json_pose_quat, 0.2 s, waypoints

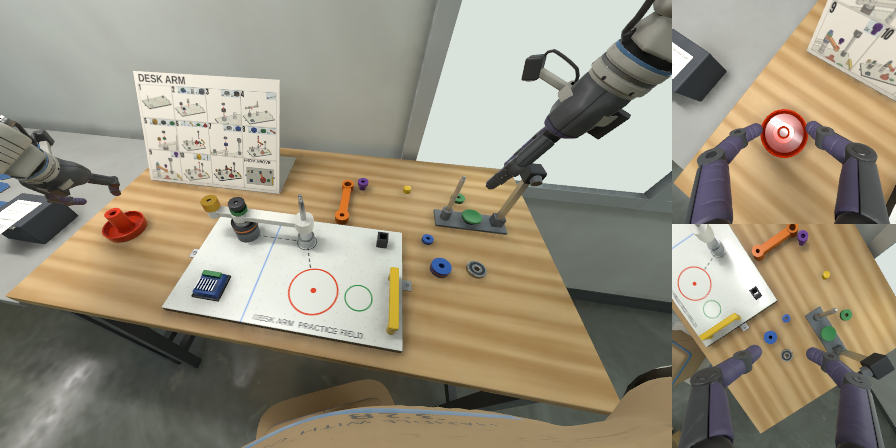R 359 -353 1079, 25 16 -95, 53 -85 0, 52, tips 0 -34 146, 0 34 146. L 633 424 936, 51 13 -85, 25 -97 0, 50, tips 0 34 146, 0 -33 147. Base. Head -13 49. Camera 102 -18 1322, 64 -15 -75, -22 -98 0
{"right": {"position": [0.359, -0.353, 1.079], "rotation": [0.041, -0.950, -0.275, -0.146], "gripper": 0.052, "thumb": [0.000, -0.034, 0.146], "index": [0.000, 0.034, 0.146]}, "left": {"position": [0.633, 0.424, 0.936], "rotation": [0.036, -0.955, -0.121, -0.270], "gripper": 0.050, "thumb": [0.000, 0.034, 0.146], "index": [0.000, -0.033, 0.147]}, "base": [0.000, 0.000, 0.000], "head": [-0.222, 0.849]}

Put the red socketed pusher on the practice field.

{"right": {"rotation": [0.042, -0.949, -0.275, -0.146]}, "left": {"position": [0.631, 0.423, 0.925], "rotation": [0.037, -0.954, -0.121, -0.270]}}
